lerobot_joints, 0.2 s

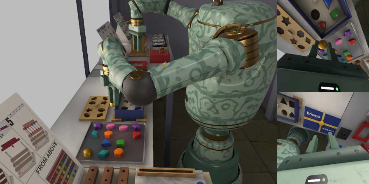R joints 123 66 -103 126 141 -112 67, 380 -281 1072, 0 0 -100, 50 -87 0, 36. L joints 82 29 -77 103 120 -121 -29, 461 104 959, 0 0 -100, -60 80 0, 28. Torso joints 324. Base. Camera 332 873 1367, 4 -90 -43, -100 -3 -1
{"right_j1.pos": 122.5, "right_j2.pos": 66.0, "right_j3.pos": -102.9, "right_j4.pos": 126.4, "right_j5.pos": 140.6, "right_j6.pos": -112.3, "right_j7.pos": 66.5, "right_grip.pos": 33, "left_j1.pos": 82.3, "left_j2.pos": 28.8, "left_j3.pos": -77.4, "left_j4.pos": 103.3, "left_j5.pos": 119.5, "left_j6.pos": -121.2, "left_j7.pos": -29.1, "left_grip.pos": 26, "t1.pos": 324.1, "forward.pos": 0.0, "left.pos": 0.0, "turn_left.pos": 0.0}

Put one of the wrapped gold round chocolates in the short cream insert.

{"right_j1.pos": 122.3, "right_j2.pos": 66.0, "right_j3.pos": -102.9, "right_j4.pos": 126.4, "right_j5.pos": 140.3, "right_j6.pos": -112.1, "right_j7.pos": 66.4, "right_grip.pos": 33, "left_j1.pos": 82.3, "left_j2.pos": 22.2, "left_j3.pos": -79.1, "left_j4.pos": 102.9, "left_j5.pos": 118.9, "left_j6.pos": -121.4, "left_j7.pos": -25.2, "left_grip.pos": 17, "t1.pos": 325.2, "forward.pos": -0.1, "left.pos": 0.0, "turn_left.pos": 0.0}
